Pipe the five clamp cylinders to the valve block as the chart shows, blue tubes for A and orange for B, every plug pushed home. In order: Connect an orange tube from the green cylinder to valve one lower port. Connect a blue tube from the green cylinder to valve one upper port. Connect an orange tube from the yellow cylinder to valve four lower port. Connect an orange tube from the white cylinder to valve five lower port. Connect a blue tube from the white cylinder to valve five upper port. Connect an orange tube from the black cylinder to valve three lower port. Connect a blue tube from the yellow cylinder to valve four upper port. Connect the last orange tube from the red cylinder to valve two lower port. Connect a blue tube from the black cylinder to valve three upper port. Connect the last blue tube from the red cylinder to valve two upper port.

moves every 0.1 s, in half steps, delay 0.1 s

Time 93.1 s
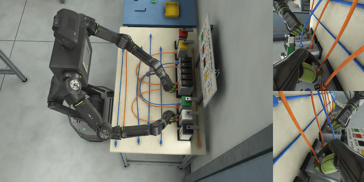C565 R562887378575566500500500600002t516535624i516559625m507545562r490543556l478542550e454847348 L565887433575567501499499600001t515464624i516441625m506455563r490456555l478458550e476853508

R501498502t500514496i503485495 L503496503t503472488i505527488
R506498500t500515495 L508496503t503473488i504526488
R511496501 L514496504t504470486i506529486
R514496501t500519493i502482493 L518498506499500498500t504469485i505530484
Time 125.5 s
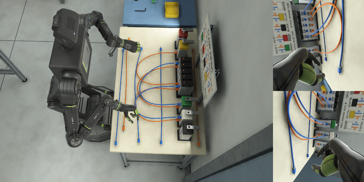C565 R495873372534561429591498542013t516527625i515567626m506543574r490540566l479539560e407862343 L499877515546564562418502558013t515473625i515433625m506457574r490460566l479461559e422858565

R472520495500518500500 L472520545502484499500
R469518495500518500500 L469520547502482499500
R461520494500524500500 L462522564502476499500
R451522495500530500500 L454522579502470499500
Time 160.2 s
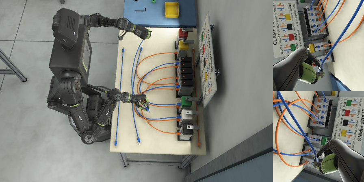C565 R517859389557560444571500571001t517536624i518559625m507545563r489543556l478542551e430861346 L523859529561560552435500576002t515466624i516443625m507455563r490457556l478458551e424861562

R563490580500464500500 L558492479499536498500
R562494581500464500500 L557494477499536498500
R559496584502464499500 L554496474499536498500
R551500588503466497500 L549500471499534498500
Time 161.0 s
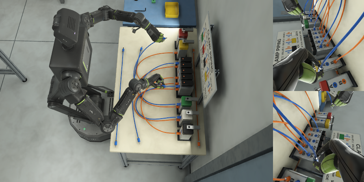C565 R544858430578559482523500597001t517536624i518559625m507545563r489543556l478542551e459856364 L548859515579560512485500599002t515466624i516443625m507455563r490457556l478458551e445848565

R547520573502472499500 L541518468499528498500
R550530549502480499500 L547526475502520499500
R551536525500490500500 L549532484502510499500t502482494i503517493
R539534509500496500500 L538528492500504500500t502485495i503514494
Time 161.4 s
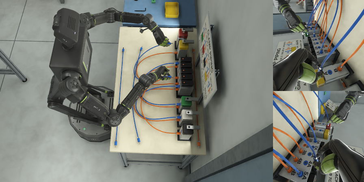C565 R554862444581559495506500600001t517536624i518559625m507545563r489543556l478542551e465853370 L557863509581559498502501600002t515466624i516443625m507455563r490457556l478458551e452849559

R526522499 L523518496t501487496i502512496
R509512498 L509506498t501489496i502511496
hold
Lt501489497
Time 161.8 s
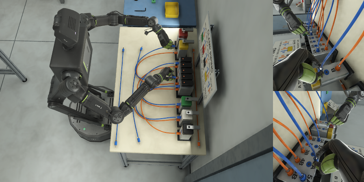C565 R561868446581559496504500600001t517536624i518559625m507545563r489543556l478542551e468852374 L563868508581559497503501600002t514466624i516443625m507455563r490457556l478458551e457850554

L499498498
hold
hold
hold
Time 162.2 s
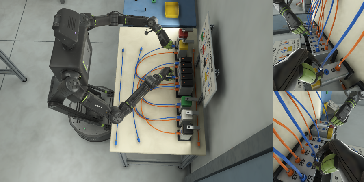C565 R561868445581559496504500600001t517536624i518559625m507545563r489543556l478542551e468852374 L563868508581559497503501600003t514467624i516443625m507455563r490457556l478458551e457850554

L496496495
R496496495 L495494494
hold
hold
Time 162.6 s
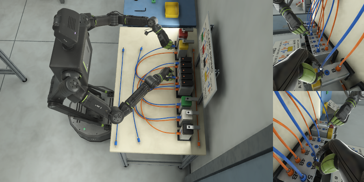C565 R560868445581559496504500600001t517536624i518559625m507545563r489543556l478542551e467852373 L563867508581559497503501600003t514467624i516443625m507455563r490457556l478458551e457850554

Rt504523490i502476489
hold
hold
hold
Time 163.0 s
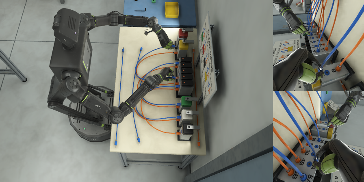C565 R560868445581559496504500600001t517536624i518559625m507545563r489543556l478542551e467852373 L563867508581559497503501600003t514467624i516443625m507455563r490457556l478458551e457850554

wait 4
Lt502488496
R499502498501498502500 L499500498
R502508496501496502500 L503506497501500504500
R505514493501494502500e501498502 L507514496501502510500
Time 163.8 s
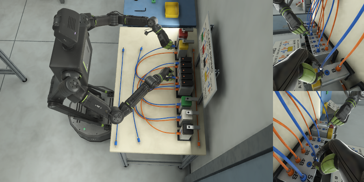C565 R560868445580559497504500600001t517536624i518559625m507545563r489543556l478542551e467852373 L563868508581559497503501600003t514467624i516443625m507455563r490457556l478458551e457850554

R509522489500490503500e504496502 L510520497500502513500
R511524491500490503500 L511522498500500513500
R509520492500492503500 L509520498502500511500
R503510495501494502500 L504510499501500507500
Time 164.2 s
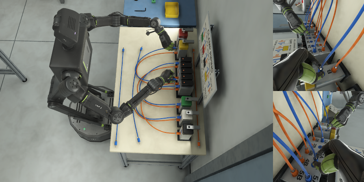C565 R563873444579561502498500600001t517536624i518559625m507545563r489543556l478542551e468851373 L565873507575566496504501600003t515467624i516443625m507455563r490457556l478458551e461849551

hold
hold
L497496497
R499498498
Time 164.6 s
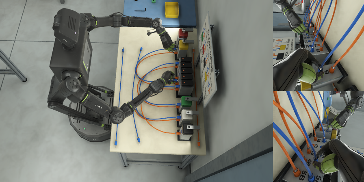C565 R563875444579561505495499600001t517536624i518559625m507545563r489543556l478542551e468850373 L566874507573568496504501600003t515467624i516443625m507455563r490457556l478458551e462849550

hold
hold
hold
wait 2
L499498498
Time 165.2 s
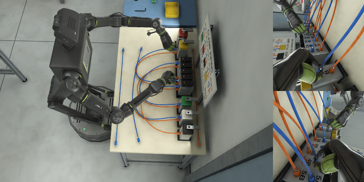C565 R563875444579561505495499600001t518536624i518559625m507545563r489543556l478542551e468850373 L566875507573568497504501600003t515467624i516443625m507455563r490457556l478458551e462849550

R499498498 L502498499500502500500
R504498499 L507498499
R509498498500498500500 L509496498
R506498498 L506498498
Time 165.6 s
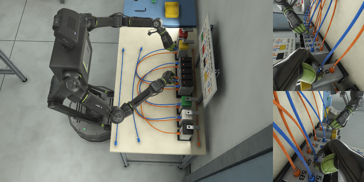C565 R564875444579561505495499600001t518536624i518559625m507545563r489543556l478542551e469850373 L568875507573568496505501600002t515467624i516443625m507455563r490457556l478458551e463849549

R502498499 Lt502487496
Lt502484495i502514495
Lt502482494i503517494
Lt502479492i503519492
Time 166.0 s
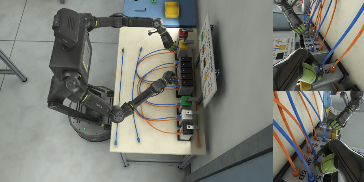C565 R565875444579561505494499600001t518536624i518559625m507545563r489543556l478542551e469849374 L568875507573568496505501600002t516466624i516443625m507455563r490457556l478458551e464848548

Lt502477491i503522490
Rt504525489i503473487 Lt502473489i503525488
R503498497t504529486i504470484 L504496499t503469485i505530484
R510498497t505530486 L510496499t504467485i505531484
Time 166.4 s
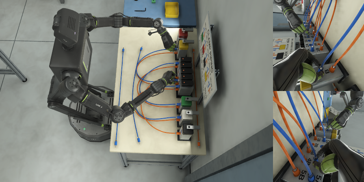C565 R565875444579561506494499600000t518536624i516559625m507545563r489543556l478542551e470849374 L568875507573568496505501600001t516466624i517443625m507455563r490457556l478458551e464848548

R516496494500502500500t504530486 L516496500
R519496492 L518496500i506531483
R519500489 L520496502
R519500489 L521496503
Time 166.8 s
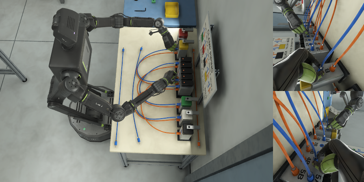C565 R567874444578562506494499600000t520536624i516558624m507545563r489543556l478542551e471848376 L570875507572569495506501600001t517465624i516443625m507455563r490457556l478458551e467847546

R522500486t500531485 L523498502
R527500485 L524498503
L518498503t501468484
Rt499529486 Lt502468485i506532483
